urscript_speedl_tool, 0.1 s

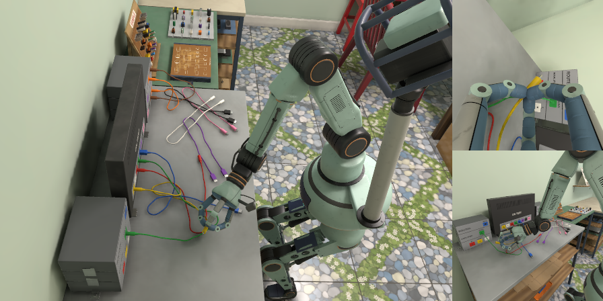R 37 1018 640, -50 42 -76, -77 -62 17, 1, tips 0 -9 133, 6 3 130, -7 7 134. Base. Camera 1123, 7 73 68, 100 -9 0

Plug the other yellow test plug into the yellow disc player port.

speedl(in_tool([-0.006, 0.017, 0.050, -0.35, -0.47, 0.17]), a=5)
rq_move(255)
set_thumb([0.000, 0.000, 0.000])
set_index([0.000, 0.000, 0.000])
set_middle([0.000, 0.000, 0.000])
set_base([0.000, 0.000, 0.00])
